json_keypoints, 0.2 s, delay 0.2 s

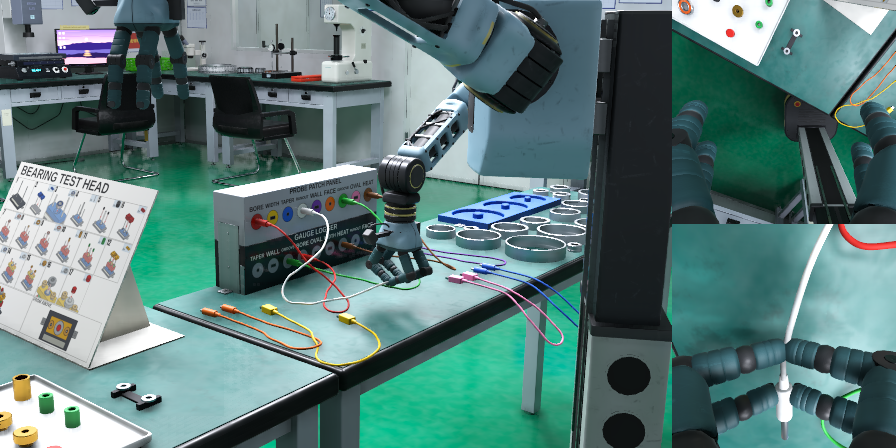R 264 -281 36, 2 2 -100, 82 -57 0, 0, tips 19 -5 108, 19 7 108, -19 11 107, -19 -11 107. L 522 226 442, 0 0 -100, 0 -100 0, 112, tips 19 66 131, 19 -66 131, -19 -66 131, -19 66 131. Base. Camera 69 1251 538, 19 -95 -24, -98 -20 0
{"right": {"points": [261.6, -284.0, 156.2, 255.5, -275.6, 36.2, 271.9, -287.0, 36.2], "thumb": [18.6, -4.8, 107.9], "index": [18.6, 6.7, 108.1], "middle": [-18.6, 10.6, 107.1], "ring": [-18.6, -11.0, 107.2]}, "left": {"points": [522.6, 226.2, 562.3, 522.3, 160.4, 442.2, 522.1, 292.1, 442.3], "thumb": [18.6, 66.1, 131.0], "index": [18.6, -66.1, 131.0], "middle": [-18.6, -66.1, 131.0], "ring": [-18.6, 66.1, 131.0]}, "base": [0.0, 0.0, 0.000]}

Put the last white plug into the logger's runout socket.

{"right": {"points": [282.9, -293.3, 255.7, 273.3, -292.3, 135.7, 293.2, -290.9, 135.8], "thumb": [18.6, 5.9, 98.5], "index": [18.6, -10.2, 93.1], "middle": [-18.6, -5.3, 94.0], "ring": [-18.6, 5.2, 94.0]}, "left": {"points": [522.2, 226.6, 562.3, 522.0, 160.8, 442.3, 521.9, 292.5, 442.3]}, "base": [0.2, -0.1, 0.000]}
